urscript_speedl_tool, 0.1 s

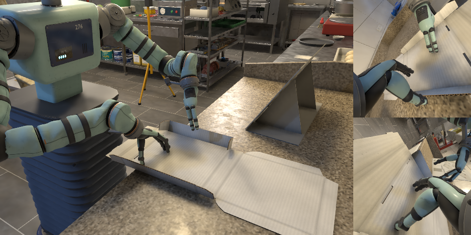R -76 504 726, 22 96 -18, 67 -2 74, 81, tips 11 -11 102, 20 93 101, 3 90 105. L 51 440 837, 18 98 1, -3 -1 100, 67, tips 12 0 105, 17 -79 107, 3 -79 105. Base. Camera 516, -1 45 89, 100 1 0

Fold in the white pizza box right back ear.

speedl(in_tool([0.000, 0.000, 0.000, 0.00, 0.00, 0.00]), a=5) # right
rq_move(17) # right
set_thumb([0.000, 0.000, 0.000]) # right
set_index([-0.015, -0.028, 0.012]) # right
set_middle([0.000, 0.000, 0.000]) # right
speedl(in_tool([-0.023, -0.005, 0.040, -0.35, -0.14, 0.65]), a=5) # left
rq_move(46) # left
set_thumb([-0.001, -0.028, -0.002]) # left
set_index([-0.007, -0.020, 0.010]) # left
set_middle([0.000, 0.010, 0.000]) # left
set_base([0.000, 0.000, 0.00])
